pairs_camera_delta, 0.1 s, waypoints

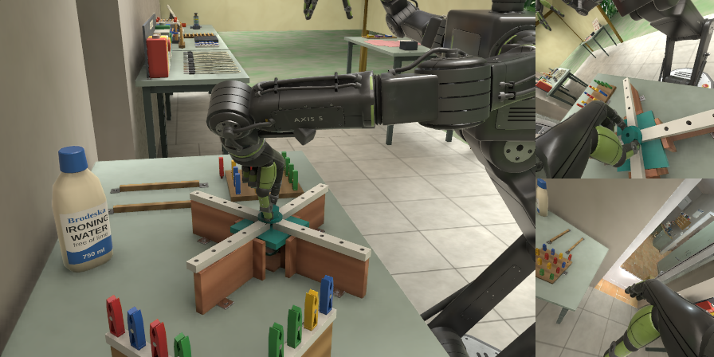R 175 -467 1367, 0 93 37, -100 0 2, 96, tips 15 -12 123, 21 106 124, 4 106 125, -13 107 122, -28 104 102. L 0 51 828, -1 93 37, -35 35 -87, 13, tips 25 -29 124, 15 -68 125, 7 -45 63, -10 -42 56, -22 -42 51. Base. Camera 464, 0 -93 -38

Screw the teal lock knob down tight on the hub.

R: position x=+1 y=+0 z=-1 rotation rx=+0.2 ry=-0.1 rz=+0.1 thumb thumb_x=+0 thumb_y=+0 thumb_z=+0 | L: position x=+3 y=+0 z=-1 rotation rx=+0.1 ry=-1.5 rz=-0.8 grip=+5 thumb thumb_x=+2 thumb_y=+3 thumb_z=-1 index index_x=+0 index_y=-6 index_z=+0 middle middle_x=+0 middle_y=+0 middle_z=+0 ring ring_x=+0 ring_y=+0 ring_z=+0 little little_x=+1 little_y=+1 little_z=+1 | base forward=+0 left=+0 turn_left=+0.0
